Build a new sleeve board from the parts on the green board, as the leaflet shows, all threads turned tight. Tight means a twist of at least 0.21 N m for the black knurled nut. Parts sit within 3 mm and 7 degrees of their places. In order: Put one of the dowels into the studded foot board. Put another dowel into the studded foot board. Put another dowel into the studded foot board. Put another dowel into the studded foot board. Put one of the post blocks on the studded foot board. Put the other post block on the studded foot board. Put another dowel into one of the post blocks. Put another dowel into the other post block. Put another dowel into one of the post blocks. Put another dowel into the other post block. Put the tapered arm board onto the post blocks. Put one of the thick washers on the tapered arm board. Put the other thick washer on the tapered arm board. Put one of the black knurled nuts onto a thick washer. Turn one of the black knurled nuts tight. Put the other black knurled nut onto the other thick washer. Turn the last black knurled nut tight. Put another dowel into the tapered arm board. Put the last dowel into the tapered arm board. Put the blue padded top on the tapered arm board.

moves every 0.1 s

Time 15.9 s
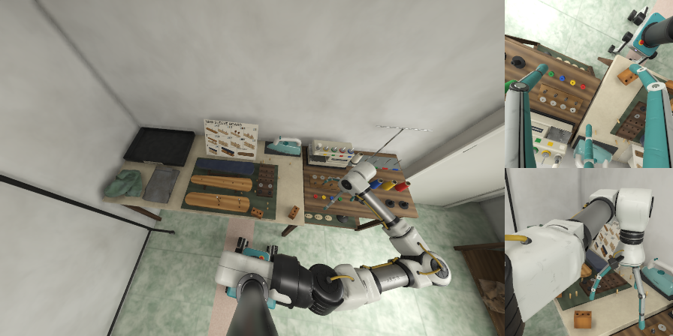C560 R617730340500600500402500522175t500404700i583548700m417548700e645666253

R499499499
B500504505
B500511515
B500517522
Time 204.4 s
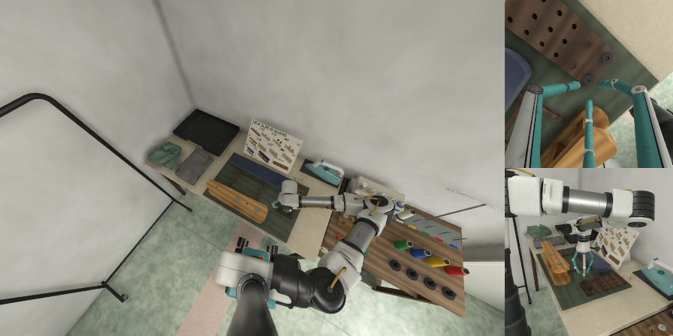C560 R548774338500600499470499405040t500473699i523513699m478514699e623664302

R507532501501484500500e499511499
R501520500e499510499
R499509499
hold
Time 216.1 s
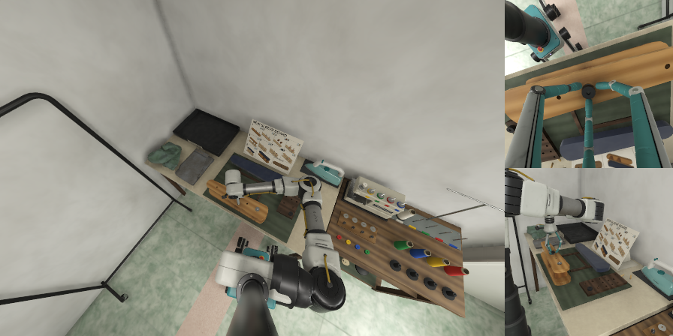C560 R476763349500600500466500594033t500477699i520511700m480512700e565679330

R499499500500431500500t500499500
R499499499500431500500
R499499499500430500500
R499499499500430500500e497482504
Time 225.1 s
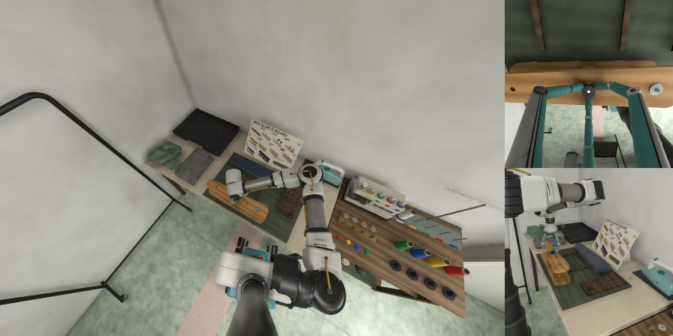C560 R476762348500600499551500414025t500481700i516509700m483509700e562660334

R499499499501527499500t500501500i499499500m505498500
R499499499500546499500t500504499i494497498m506497498
R499499499500561500500t500510496i486493494m513491494e502509499
R500499500500567500500t500517494i478489491m518487492
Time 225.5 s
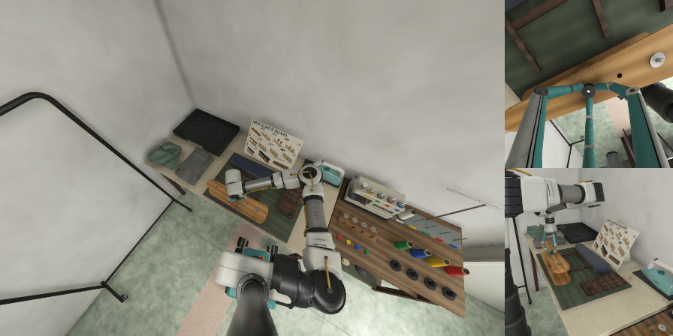C560 R476763348500600500501500400022t500482699i515508699m485509699e562662334

R500499500500569500500t500517493m519486491
R499499499500569500500i480488492e502508499
R499499499500569500500t500516495i481487492
R499498499501569500500
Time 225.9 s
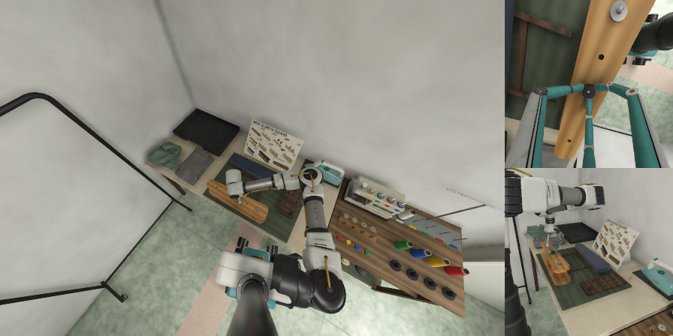C560 R476763348499600500429499429021t500483698i514509699m486509699e564665333

R499498499500569500500
R500498499500569499500
R500499499500569499500
R500498499500569499500e501511498
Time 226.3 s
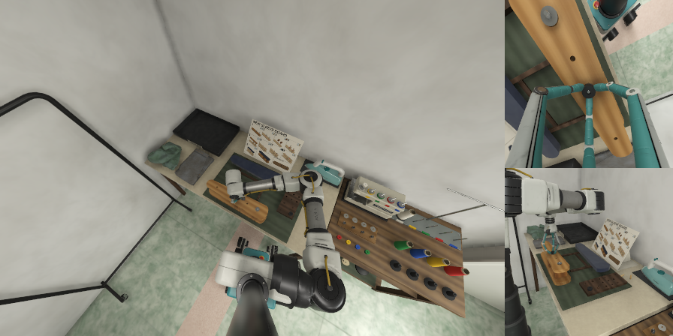C560 R476763348500600500400500502021t500483699i514509699m486509699e565670332

R500498499500569500500
R500498499500569500500i482487492m518485492
R500498499500569500500
R499498499500569500500
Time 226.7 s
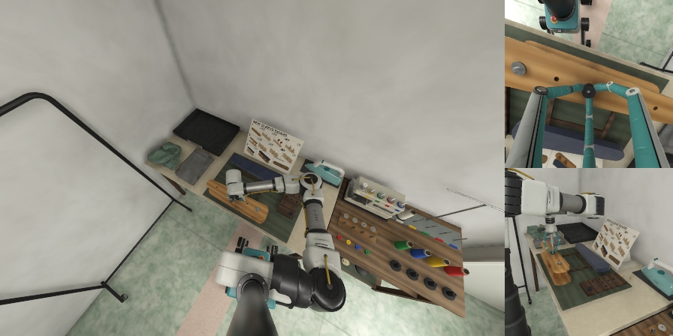C560 R477763348500600500432500573021t500483699i514509699m486509699e566674331

R499498499500569500500e501515496
R499498498501569499500
R499498498500569499500
R499498498500569500500
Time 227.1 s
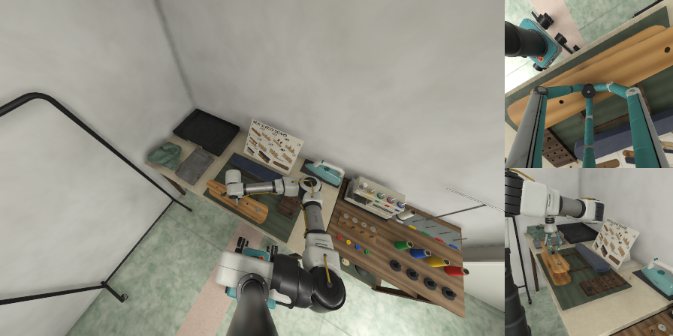C560 R477763348500600500505500600021t500483699i514509699m486509699e566680330

R499498498500569500500e501518494
R499498498501569500500i482487492m517484492
R499498498500569500500
R499498498500565500500e499519493
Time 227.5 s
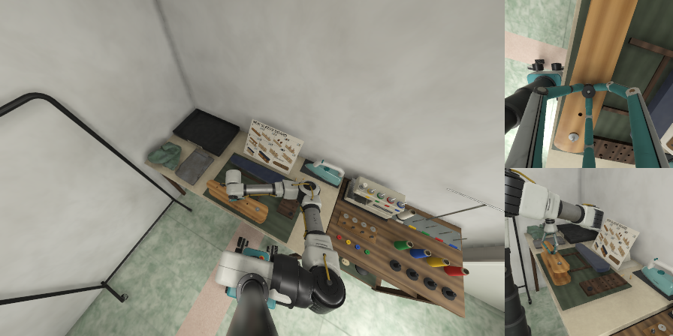C560 R477763348500600500575500566021t500483699i514508699m485509699e566687327

R499498499500547500500
hold
hold
hold
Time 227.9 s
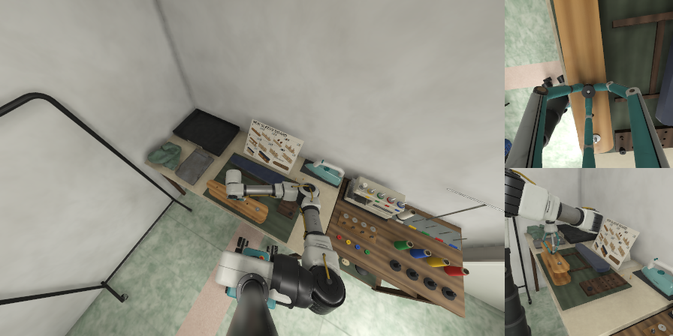C560 R477763349500600500592500540021t500482699i514508699m485508699e566690326

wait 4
R498497498
Ri482486492
hold
hold
R498498498500498500500t500508497i491493496m509492496
R498498499500493500500t500501500i499500500m500500501
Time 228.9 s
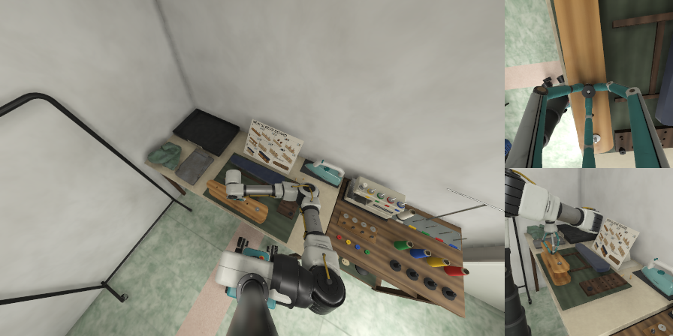C560 R476763348500600500591500541022t500482699i514509699m485508699e565690326

R498498499500474500500t500499500i501500500m499500500
R498498499500454500500t500498500i501500500m499501500
R499499499500439500500t500498500i502500500m499501499e502478508
R499499498500433500500t500497500i502500500m498501500
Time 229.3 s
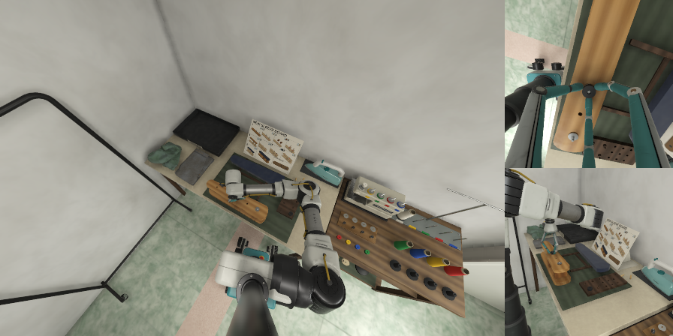C560 R476763349500600500559500581027t500480699i517510700m483510699e565687328

R499499499500431500500i503501500m498501500
R499499499500430500500t500498500m498501500
R500500500500430500500
R499500499500430500500t500499500m499501500e500482505
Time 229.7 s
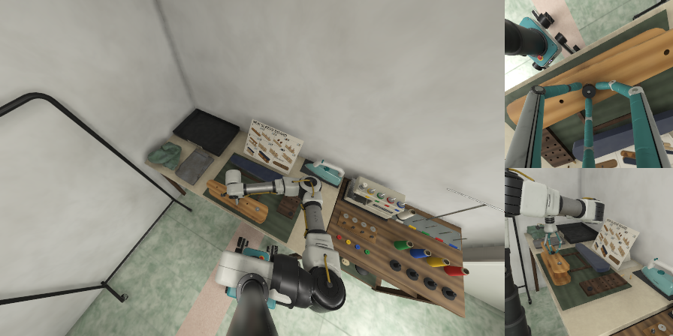C560 R476763349500600500492500600032t500478699i519511700m481511699e566680330

R499500499500430500500i501500500m499501500
R499499499500430500500
R499499499500431500500
R499499500500431500500e498482504
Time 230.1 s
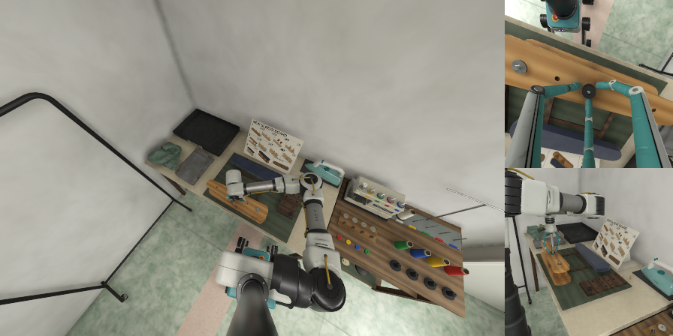C560 R476763348499600500417499555033t500477699i520511700m480511700e566674331

R499499500500430499500
R499499500500430499500
R499499499500430500500
R499499499500431500500
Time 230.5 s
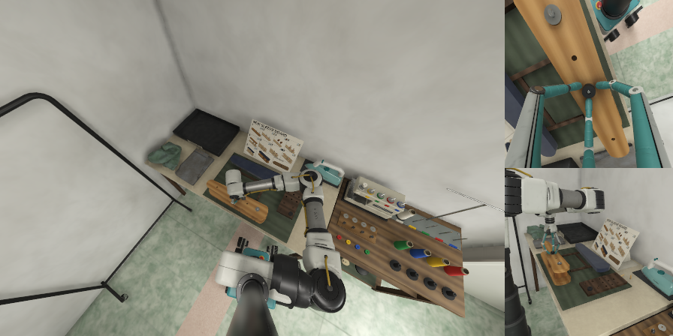C560 R476763348500600500403500478033t500477699i520511700m480512700e564669333

R499499499500431500500e498487502
R499499500500430500500
R499500499500430500500
R499499499500430500500
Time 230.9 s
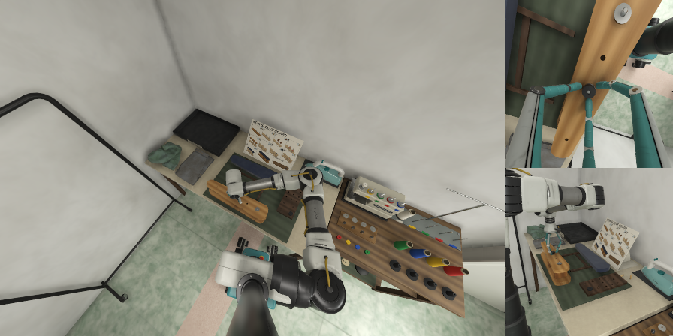C560 R476763349500600500449500414033t500477699i520511700m480512700e564665333

R499499499500430500500e496488502
R498499499500430500500
R498499499500430500500
R498499499500434500500
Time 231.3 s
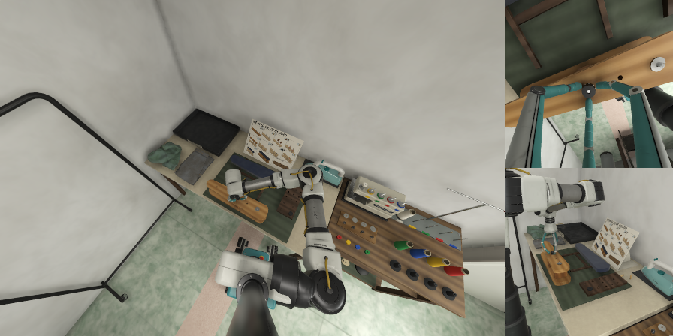C560 R476763348500600499527500404033t500477699i520511700m480512700e562661334

R499499500500453500500
R500499500
R500499499500491500500
hold
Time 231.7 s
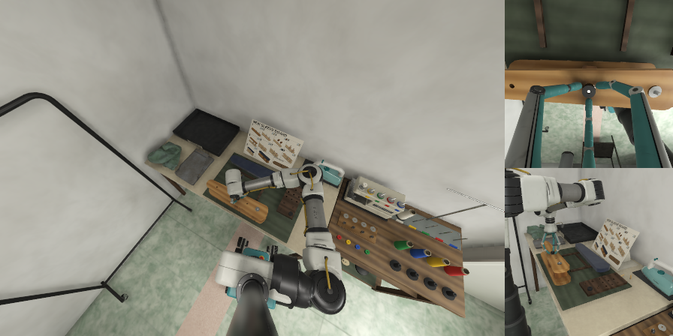C560 R476763348500600499556500417033t500477699i520511700m480512700e562660334

R499500499
hold
Rt500505500i495497500m504498500
R499499499500502500500t500510500
R499499499501504500500t500504500i495497500m504498500e500498500
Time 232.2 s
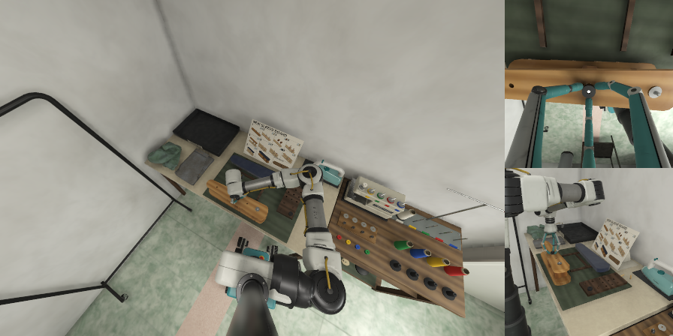C560 R476763348500600499556500417026t500481699i517510700m483510700e562660334

R499499499500506500500t500499500i499500500m504497500e500497500
R499499499500518499500m504497500
R499499499500537500500t500501500i498499499m501500500
R499499499500555500500t500508498i491495497m507496497
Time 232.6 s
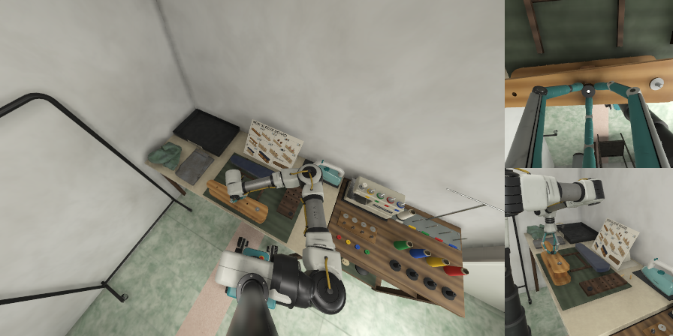C560 R476763348500600500539500408025t500480700i516509700m485510700e562660334

R500499500500565500500t500511497i486492495m511492495
R500499500500568499500t500512496i485492495m513490494e503509499
R499499499500569499500t500512496i486492495m514489494
R499499499500569499500
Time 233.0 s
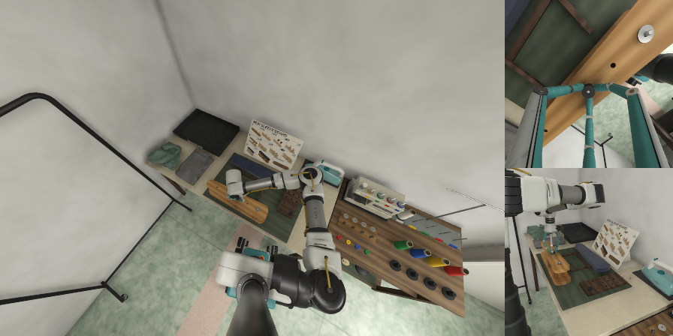C560 R477763348500600500464499407022t500482699i513509699m486510699e563663333

R499499499500569500500t500513496i485490494m516488493
R500499499500569500500t500511497i487491495m514489494e504511498
R500499499500570500500
R500499499500570499500t500512496i486490494m515488493
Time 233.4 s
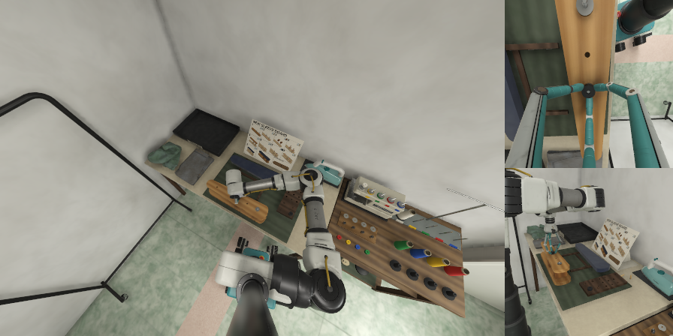C560 R476763348499600500408499461021t500482699i513509699m486510699e565667333

R500499499500570499500t500514495i484489493m517487492
R500499499500569499500t500516495i482488493m519486492e501511498
R500499499500569500500t500516495i481487492m520485491
R500499498501569500500
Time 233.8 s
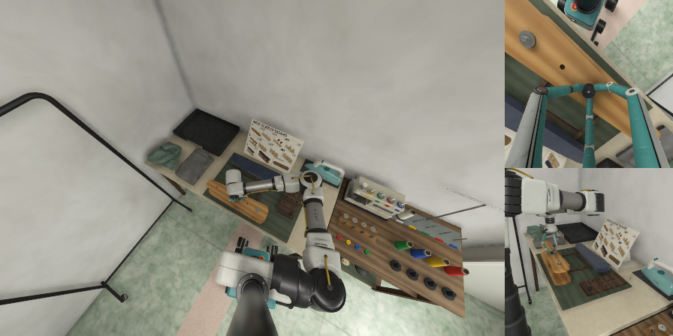C560 R477763348500600500408500539021t500483699i513509699m486510699e565672332

R500498498501569500500
R500498498500569500500
R500499498500569500500e501516496
R500499498500569500500
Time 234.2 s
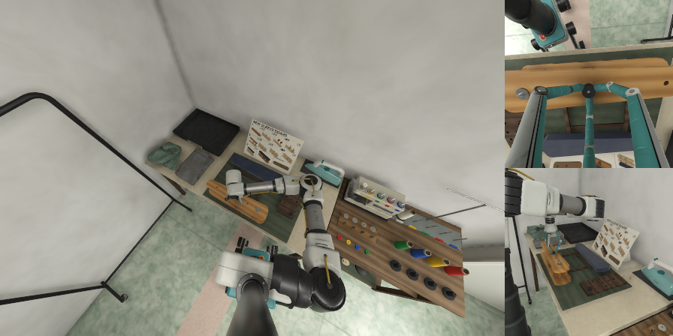C560 R477763348500600500464500593021t500483699i514509699m486510699e566678330

R500498498500569500500
R499498498500570500500
R499498498500570500500i480487491m518484491e499518494
R499498498500569500500
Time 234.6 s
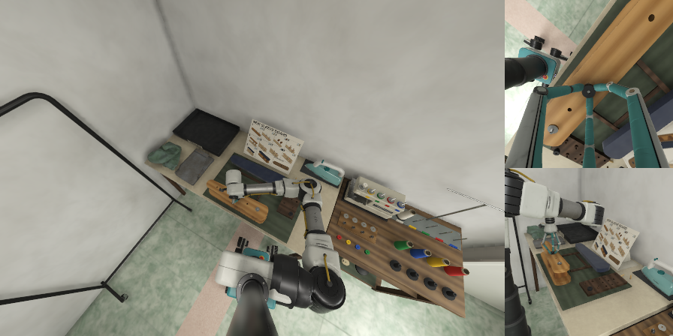C560 R477763348500600500543500591021t500483699i514509699m486510699e566684328

R499498498500569500500
R499498498500557500500e498517494
R499498498500536500500
hold
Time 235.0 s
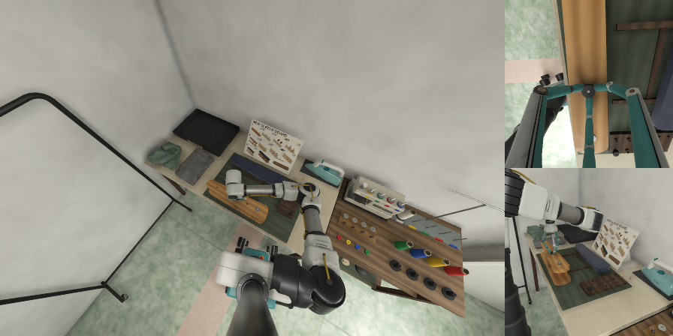C560 R477763348500600500590500544021t500482699i514509699m486509699e566690326

hold
hold
hold
R499499498500497500500t500512496i485491494m514488494
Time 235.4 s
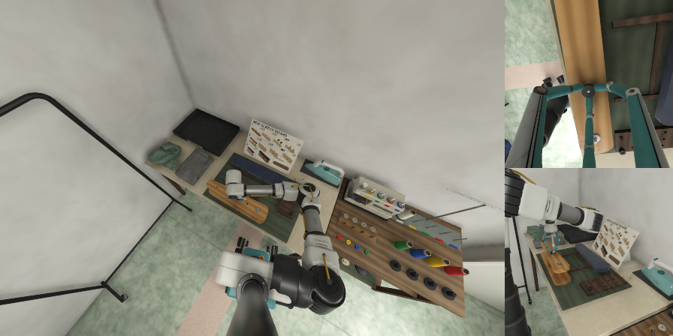C560 R477763348500600500591500541021t500482699i514509699m486509699e566690326

R499499498500491500500t500504499i495497498m505496498
R499499498500473500500t500499500i501500500m499500500
R499499498500453500500t500499500i501500500m499501500e499483507
R499499499500438500500t500498500i502500500m499501500
